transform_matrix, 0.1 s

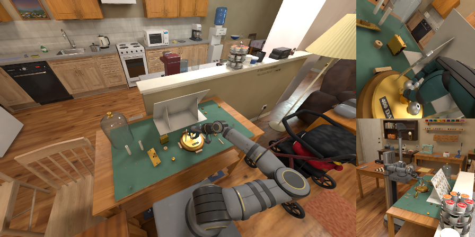R 434 -136 99, 15 12 -98, 82 54 19, 9, tips 14 24 105, 13 54 106, 5 38 53. Base. Camera 16 127 707, 68 -27 -68, -37 -93 0
matrix: -0.548 0.822 0.154 0.434 0.836 0.535 0.119 -0.136 0.015 0.194 -0.981 0.099; gripper: 0.009; thumb: 0.014 0.024 0.105; index: 0.013 0.054 0.106; middle: 0.005 0.038 0.053
base: 0.000 0.000 0.000

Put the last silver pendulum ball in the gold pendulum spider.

matrix: -0.548 0.822 0.154 0.434 0.836 0.535 0.119 -0.136 0.016 0.194 -0.981 0.095; gripper: 0.000; thumb: 0.015 0.036 0.102; index: 0.015 0.043 0.103; middle: 0.005 0.038 0.054
